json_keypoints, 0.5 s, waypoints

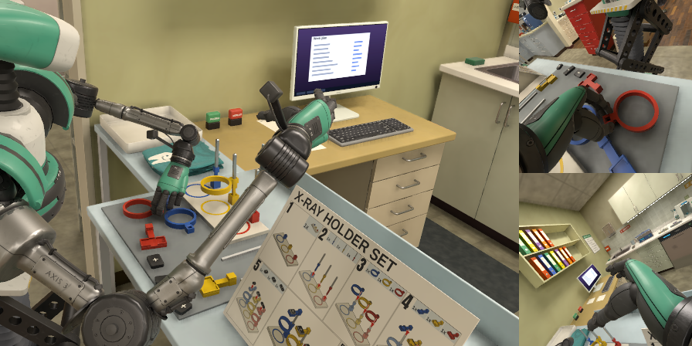R 559 -81 1291, -13 98 -16, 94 18 28, 96, tips 15 -12 123, 21 106 124, 4 106 125, -13 107 122, -28 104 102. L 325 308 845, -23 7 -97, 29 96 -1, 14, tips 15 -32 124, 25 -60 126, 7 -61 125, -9 -40 62, -21 -39 56. Base. Camera 295 -970 1614, 21 87 -45, 98 -20 8
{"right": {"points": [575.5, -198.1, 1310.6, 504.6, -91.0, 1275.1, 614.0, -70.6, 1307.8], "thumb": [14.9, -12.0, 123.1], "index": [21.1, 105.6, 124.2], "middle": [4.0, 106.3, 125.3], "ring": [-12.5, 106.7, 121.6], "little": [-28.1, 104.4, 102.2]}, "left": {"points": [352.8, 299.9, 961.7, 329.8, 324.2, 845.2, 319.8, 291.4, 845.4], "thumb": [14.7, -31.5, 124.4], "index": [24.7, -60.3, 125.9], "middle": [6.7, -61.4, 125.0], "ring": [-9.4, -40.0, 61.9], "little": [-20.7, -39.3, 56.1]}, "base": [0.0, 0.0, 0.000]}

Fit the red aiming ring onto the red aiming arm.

{"right": {"points": [574.8, -198.7, 1311.0, 504.1, -91.4, 1275.7, 613.6, -71.2, 1308.4]}, "left": {"points": [352.4, 299.0, 981.6, 327.9, 317.4, 865.1, 322.1, 298.2, 865.1], "thumb": [16.9, -47.1, 119.8], "index": [23.0, -51.6, 123.2], "middle": [6.3, -55.6, 122.7], "ring": [-9.4, -39.9, 57.5], "little": [-21.0, -40.4, 52.8]}, "base": [-0.3, -0.4, 0.000]}
